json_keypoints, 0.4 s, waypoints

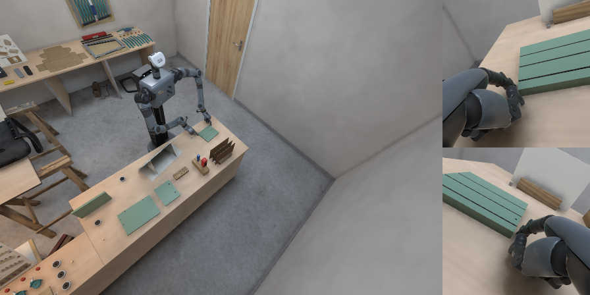R 388 79 -6, 22 20 -96, 97 -12 20, 0, tips 35 77 95, 30 110 120, 6 40 65, -13 37 60. L 420 297 0, 15 -30 -94, -98 -19 -10, 0, tips 36 -77 95, 30 -110 121, 6 -40 65, -13 -38 59. Base. Camera 1153 -947 1700, -20 52 -83, 84 53 13
{"right": {"points": [361.4, 55.0, 108.8, 377.8, 79.7, -7.9, 397.3, 77.4, -4.0], "thumb": [35.0, 77.0, 94.7], "index": [29.6, 110.5, 120.4], "middle": [5.6, 40.1, 65.0], "ring": [-13.0, 37.3, 59.5]}, "left": {"points": [401.3, 333.9, 112.7, 409.8, 295.4, -1.1, 429.4, 299.3, 0.8], "thumb": [35.5, -77.4, 94.9], "index": [29.5, -110.3, 120.6], "middle": [5.6, -40.5, 64.6], "ring": [-13.0, -37.7, 59.5]}, "base": [0.0, 0.0, 0.000]}

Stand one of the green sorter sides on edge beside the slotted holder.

{"right": {"points": [362.0, 54.8, 108.2, 378.2, 79.5, -8.5, 397.7, 77.1, -4.6], "thumb": [34.9, 77.0, 94.7], "index": [29.0, 109.3, 120.9], "middle": [5.6, 40.1, 64.9], "ring": [-12.9, 37.3, 59.4]}, "left": {"points": [401.5, 334.1, 109.7, 410.0, 295.6, -4.1, 429.6, 299.5, -2.2], "thumb": [34.9, -77.4, 95.6], "index": [29.2, -109.2, 120.8], "middle": [5.6, -40.5, 64.5], "ring": [-12.8, -36.9, 59.8]}}
